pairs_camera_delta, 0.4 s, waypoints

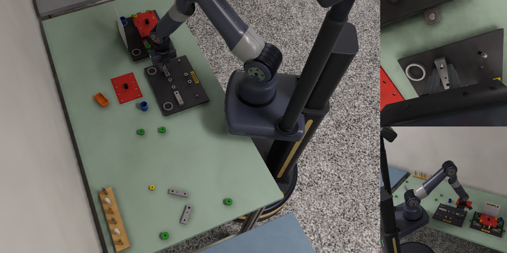R -118 -269 1636, 1 50 87, 92 -34 18, 19. Base. Camera 2134, -1 -50 -87

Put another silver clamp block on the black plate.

position x=+0 y=+0 z=+1 rotation rx=+0.0 ry=+0.0 rz=+0.0 grip=+11 | base forward=+0 left=+0 turn_left=+0.0
